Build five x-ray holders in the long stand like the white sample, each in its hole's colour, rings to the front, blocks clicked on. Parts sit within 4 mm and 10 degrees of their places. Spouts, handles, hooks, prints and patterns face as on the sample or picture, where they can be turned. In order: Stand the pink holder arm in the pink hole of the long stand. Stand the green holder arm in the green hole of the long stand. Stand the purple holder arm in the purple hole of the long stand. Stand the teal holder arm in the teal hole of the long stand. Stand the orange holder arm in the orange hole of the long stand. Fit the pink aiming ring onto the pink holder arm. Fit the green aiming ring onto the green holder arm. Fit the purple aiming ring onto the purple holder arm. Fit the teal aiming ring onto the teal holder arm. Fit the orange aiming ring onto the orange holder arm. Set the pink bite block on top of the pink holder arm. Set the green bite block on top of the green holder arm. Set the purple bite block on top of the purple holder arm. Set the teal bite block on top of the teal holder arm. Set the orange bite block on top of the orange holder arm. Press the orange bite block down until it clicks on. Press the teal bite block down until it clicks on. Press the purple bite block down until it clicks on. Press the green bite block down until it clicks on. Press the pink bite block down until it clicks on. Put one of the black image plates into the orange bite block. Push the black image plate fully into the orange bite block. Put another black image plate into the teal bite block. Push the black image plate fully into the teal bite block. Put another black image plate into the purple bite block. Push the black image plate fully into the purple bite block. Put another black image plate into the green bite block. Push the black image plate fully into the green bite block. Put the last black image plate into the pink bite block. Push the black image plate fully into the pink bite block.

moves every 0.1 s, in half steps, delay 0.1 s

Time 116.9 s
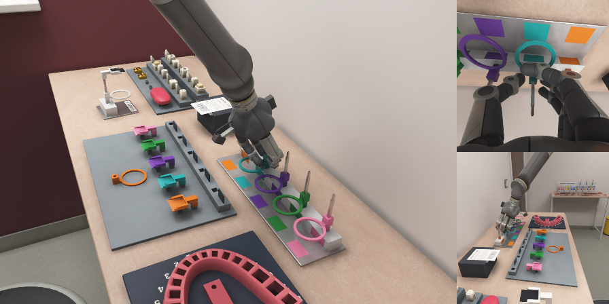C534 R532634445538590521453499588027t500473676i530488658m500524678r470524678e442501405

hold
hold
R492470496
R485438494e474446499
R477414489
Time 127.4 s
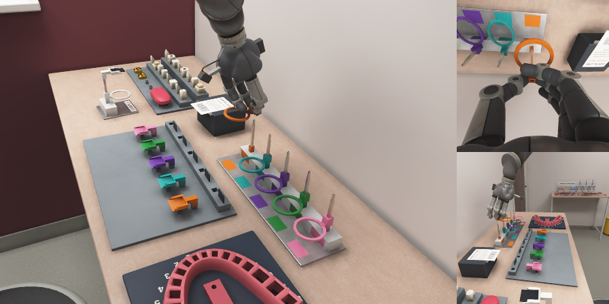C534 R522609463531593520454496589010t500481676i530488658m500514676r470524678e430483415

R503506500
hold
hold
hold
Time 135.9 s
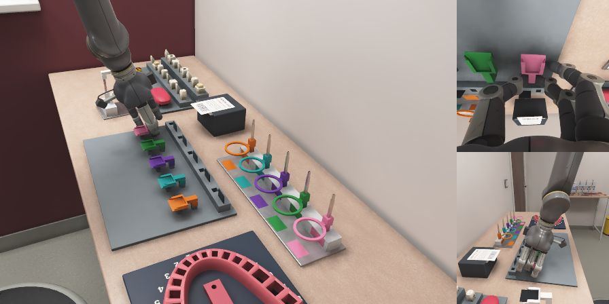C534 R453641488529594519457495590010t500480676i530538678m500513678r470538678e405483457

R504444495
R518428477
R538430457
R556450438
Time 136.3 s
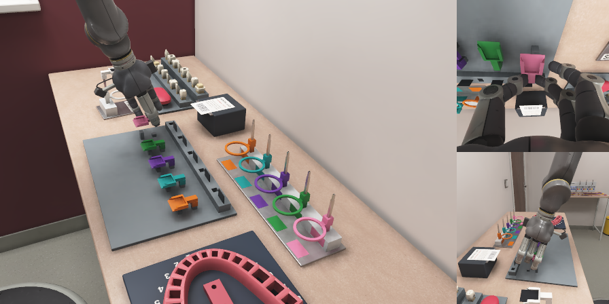C534 R453633487529594519456495590009t500480676i530538678m500513677r470538678e402475450

R565472427
R570482423
R570484423
R569484422500498500500
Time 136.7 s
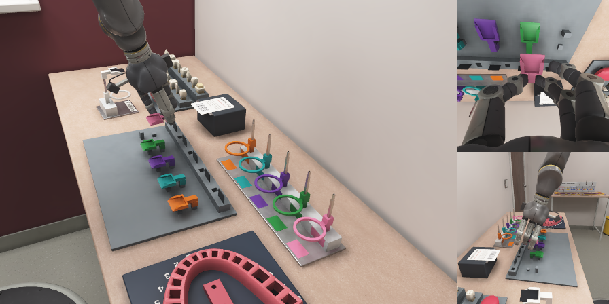C534 R468623471529594519456495590009t500480676i530538678m500513677r470538678e410470433

R572484422
R572484422
R570484423e529508419
R569484422503500500500e524510422
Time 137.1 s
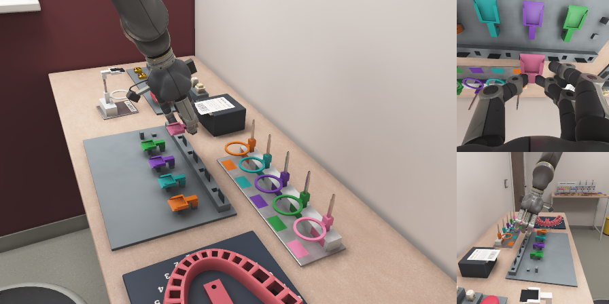C534 R484619454529594519456496589009t500480676i530538678m500513677r470538678e419470414

R567484423e521514425
R570484423e518516427
R570484423e519520431
R570484423e517522435
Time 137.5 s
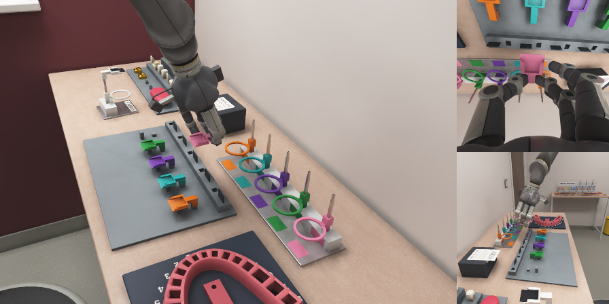C534 R499616437528594520455494589009t500480676i530538678m500513677r470538678e424473397

R569484422e516524441
R569484422e514528445
R570484423499498498500e515530449
R570484423
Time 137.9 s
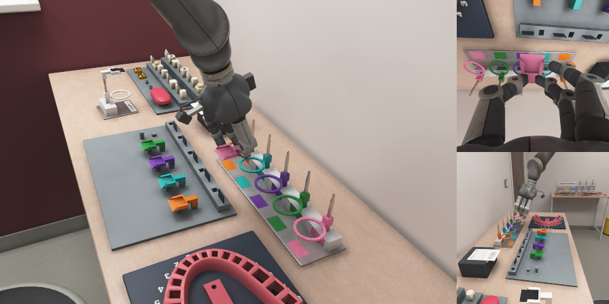C534 R515612420528594520455494589009t500480676i530538678m500513677r470538678e428479384

R570484423
R569484422
R570484423
R572484426
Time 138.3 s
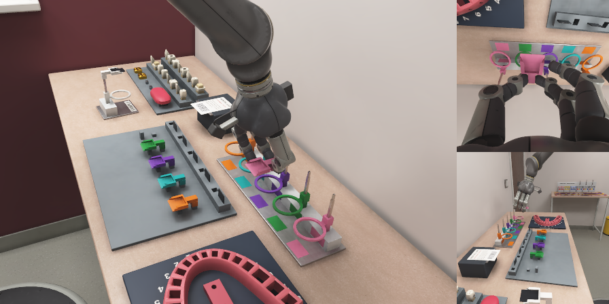C534 R531608403528594520454495589009t500480676i530538678m500513677r470538678e432487374

R573486434
R578490457
R579496486
R565512507
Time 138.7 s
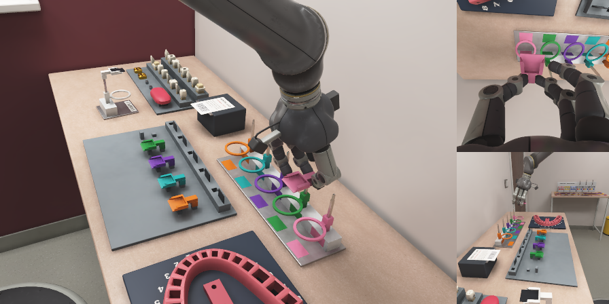C534 R547605389528594520454494589009t500480676i530538678m500513677r470538678e438500371

R541528512
R522526509
R511514504
R505506504
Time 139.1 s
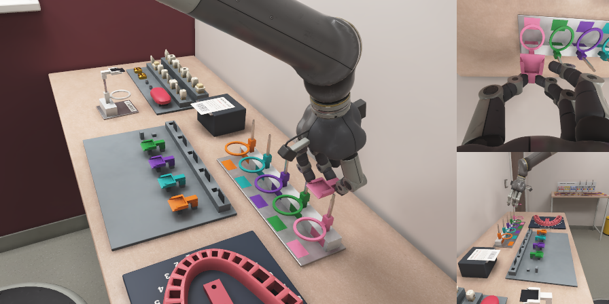C534 R557610390528594520455495589009t500480676i530538678m500513677r470538678e444513375

hold
hold
R500498500
hold
R498502504493502498500
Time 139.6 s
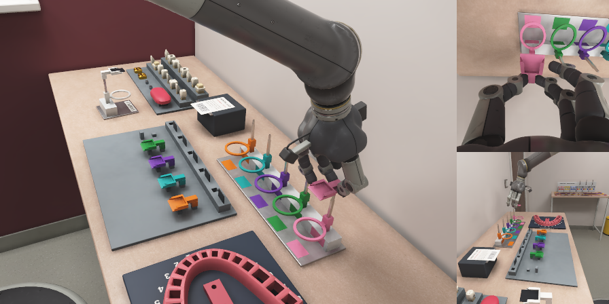C534 R558611391529594520455495589009t500480676i530538678m500513677r470538678e445514376

R498506507484506495500
R498506507484504495500
R499506506
R502510499
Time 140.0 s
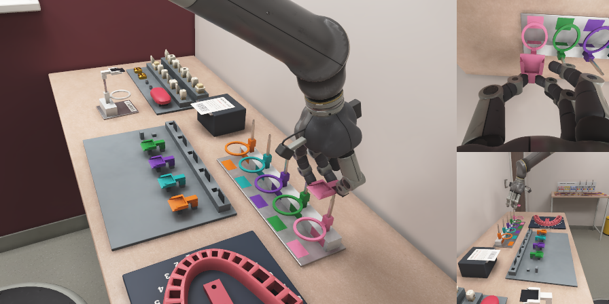C534 R558611392531594512457503590009t500480676i530538678m500513677r470538678e444510379

R502514496
R500514500
R498516501
R498512501
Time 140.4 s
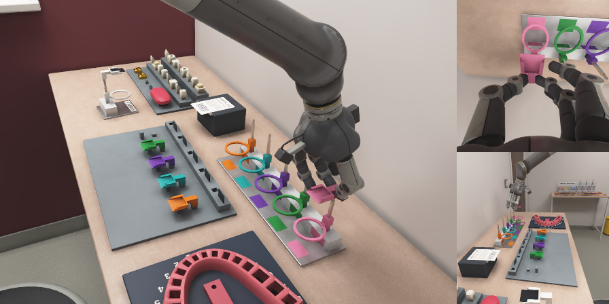C534 R558614392532594511457505590009t500480676i530538678m500513677r470538678e445511380

hold
hold
hold
hold
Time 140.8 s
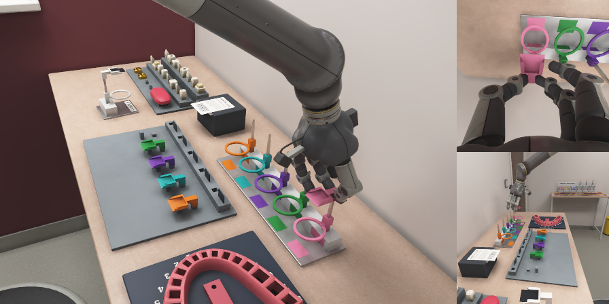C534 R558616392532594511457504590009t500480676i530538678m500513677r470538678e445512380

Rt500488500m500512499
Rt500481499m500510498
Rt500479498m500510498
Rt500491499m500510500
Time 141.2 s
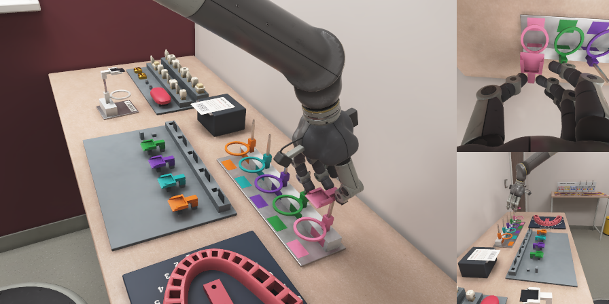C534 R558616392532594511457504590022t500473676i530538678m500518676r470538678e445512380

Rt500504500m500505502
Rt500510501m500502503
Rm500499502
Rt500506500m500498501
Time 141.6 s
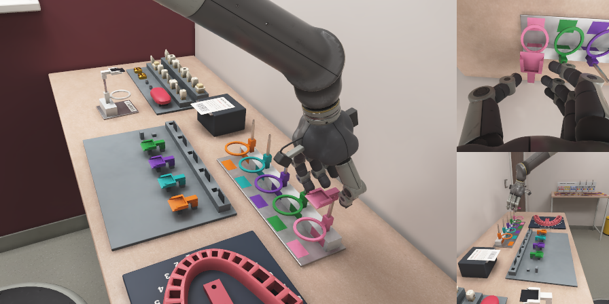C534 R558616392532594511457504590036t500467676i530538678m500527677r470538678e445512380

hold
hold
hold
R500472500
R497444502
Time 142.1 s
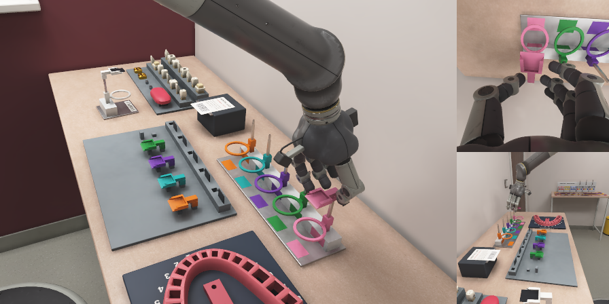C534 R558616392532594511457504590029t500473676i530538678m500525678r470538678e445512380

R474440519501500502500
R450458540
R432486556503500500500
R420512564
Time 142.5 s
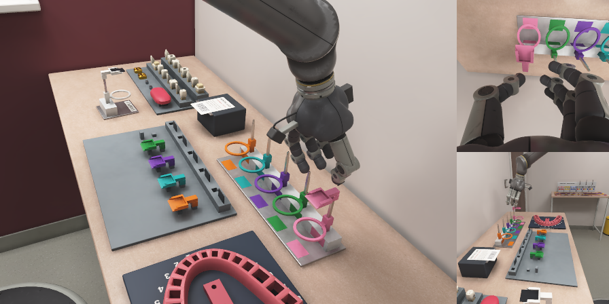C534 R554606395531594511457504590029t500473676i530538678m500525678r470538678e440500380

R417524566502500503500
R418524568502500503500
R417524569
R416522568503500500500
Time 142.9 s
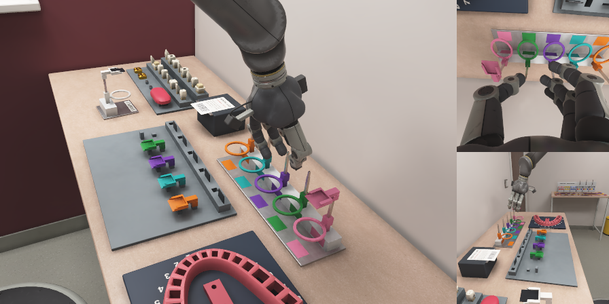C534 R534609411531594513457502590029t500473676i530538678m500525678r470538678e434487384

R416522568504498502500
R416524565
R417524566502500503500
R417524569
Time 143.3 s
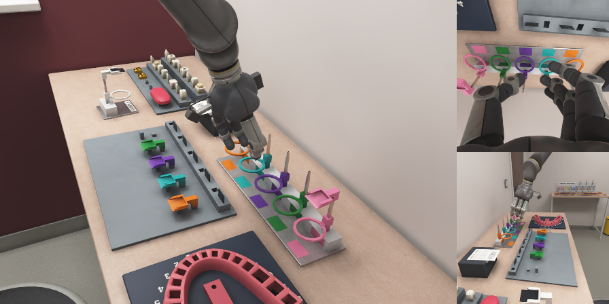C534 R516614425531594515456500590029t500473676i530538678m500525678r470538678e429479392

R418524568503500500500
R417524566
R417522566502498503500
R417522569502498503500
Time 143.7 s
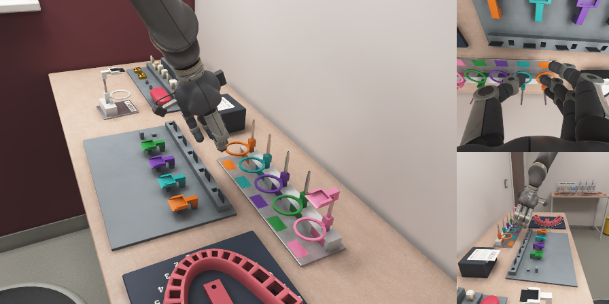C534 R497619440530594516457498590029t500473676i530538678m500525678r470538678e424474404

R417524566503500500500
R417526566503500500500
R417528566
R420530564
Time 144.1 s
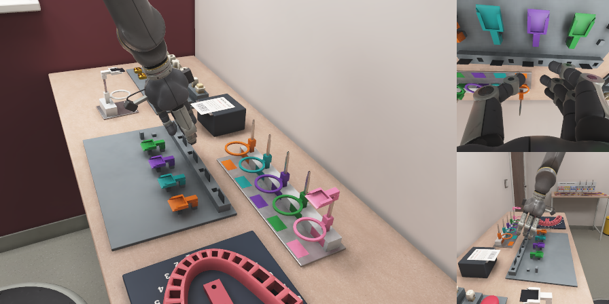C534 R479625455529594519456496590029t500473676i530538678m500525678r470538678e419472419

R429532558501498502500
R441532549
R466520525500500500500
R490506507
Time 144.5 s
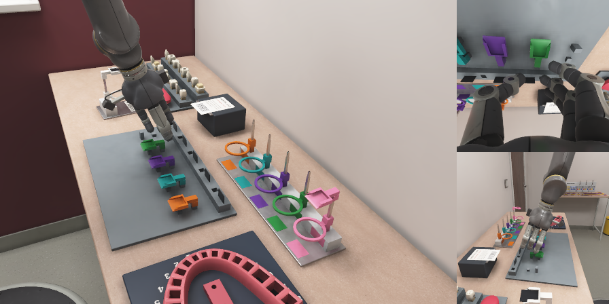C534 R463632468528594519456495589029t500473676i530538678m500525678r470538678e414474436

R498500501
hold
R500502500
R500520500
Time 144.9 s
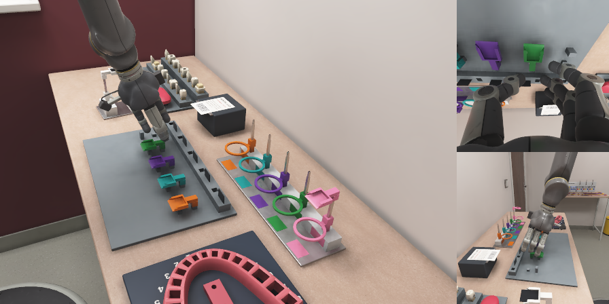C534 R462633469529594519456495590029t500473676i530538678m500525678r470538678e412475439

R502536499e526528505
R502540499501500502500e528530504
R500534500e519526508
R497518500e509516506
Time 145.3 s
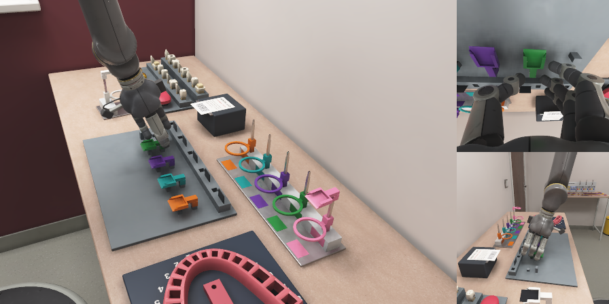C534 R462639469528594519456495590029t500473676i530538678m500525678r470538678e417480440

Re501504502
hold
R500500500
Rt500508500m500490500
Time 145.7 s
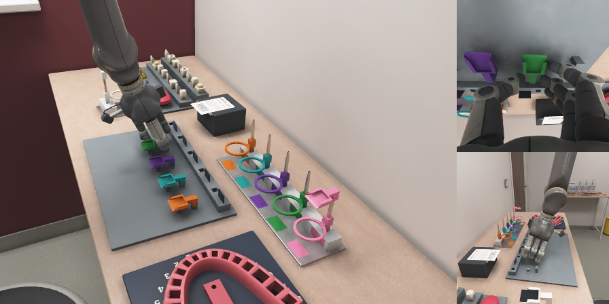C534 R462641469528594520456495590029t500473676i530538678m500525678r470538678e418482441

Rm500488500
hold
Rt500504500
Rm500497500
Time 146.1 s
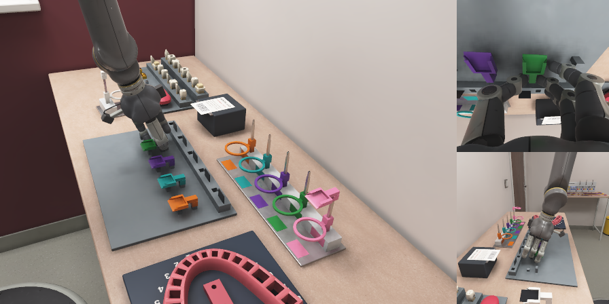C534 R462641469528594520456495590013t500479676i530538678m500515678r470538678e418482441

Rt500504500m500495499
Rt500505499m500494498
Rt500506499m500492498
Rt500506498m500491497
Rt500506498m500490496
Rt500506497m500489495
hold
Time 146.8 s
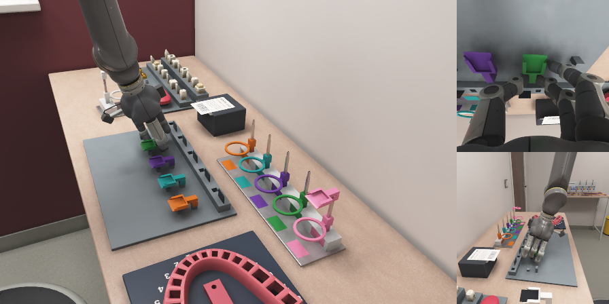C534 R462641469528594520456495590009t500481676i530538678m500514679r470538678e418482441

hold
R502470499
R505440496
R520424483
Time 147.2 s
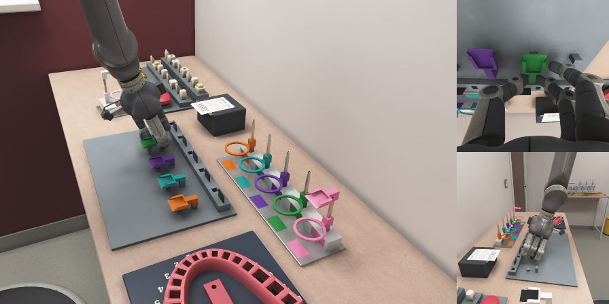C534 R462637469528594520456494590009t500481676i530538678m500513678r470538678e417480440

R538426464
R561446448
R572466436
R577478433
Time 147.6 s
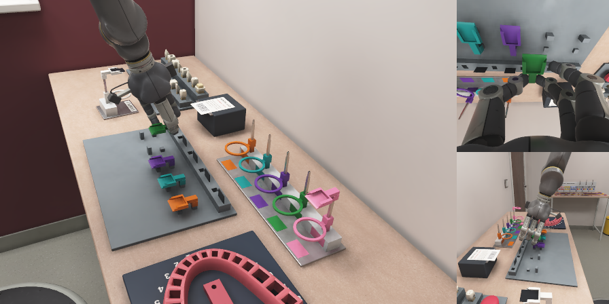C534 R472624460528594519456495590009t500481676i530538678m500513678r470538678e414470426

R579478432
R577478433500498500500
R577478433e522512426
R576478434e520514433
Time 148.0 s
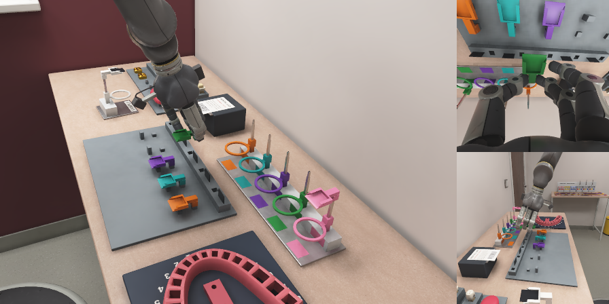C534 R489619445528594519455495589009t500481676i530538678m500513678r470538678e421471406

R574478435
R576480431
R577480433
R577478433
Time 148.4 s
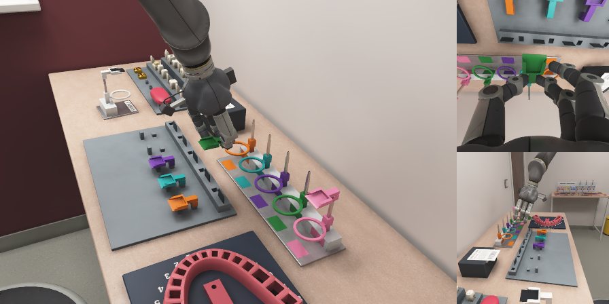C534 R506614431528594520455495589009t500481676i530538678m500513678r470538678e426475392

R577478436
R577478433
R576478434
R578478434500498497500
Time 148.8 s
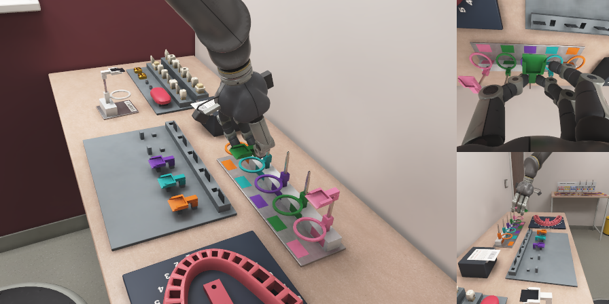C534 R523609416528594520455495589009t500481676i530538678m500513678r470538678e429482380

R581480445
R586488468
R585496497
R561514512
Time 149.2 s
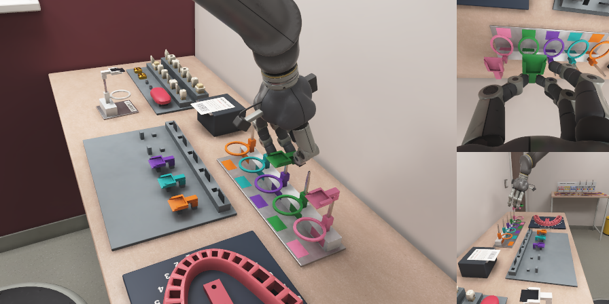C534 R541606406528594520454494589009t500481676i530538678m500513678r470538678e435492375

R535528514
R516526508
R508514504
R504506502
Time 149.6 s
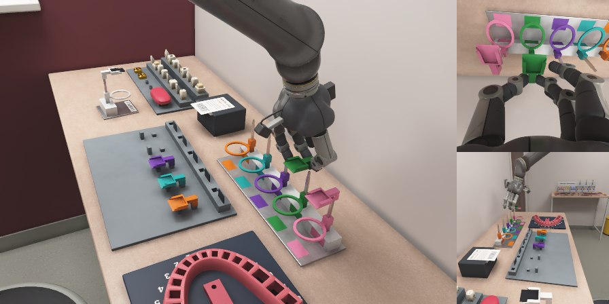C534 R549610409528594520454495589009t500481676i530538678m500513678r470538678e441503379

hold
hold
hold
R498502501500498503500
R500504503501496504500
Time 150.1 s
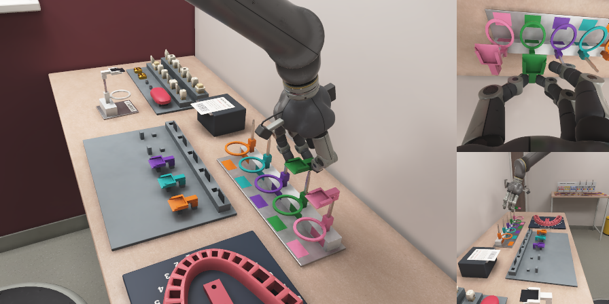C534 R549611409529594520454495589009t500481676i530538678m500513678r470538678e442503379

R500506503502496503500
R500506500
R499510498
R500514500
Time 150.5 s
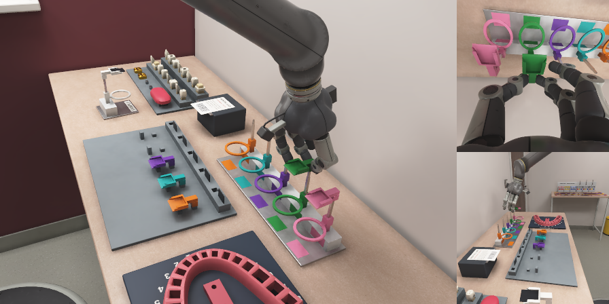C534 R549612409526594521452493588009t500481676i530538678m500513678r470538678e443506379

R500518500
R500516500
R500508500
hold
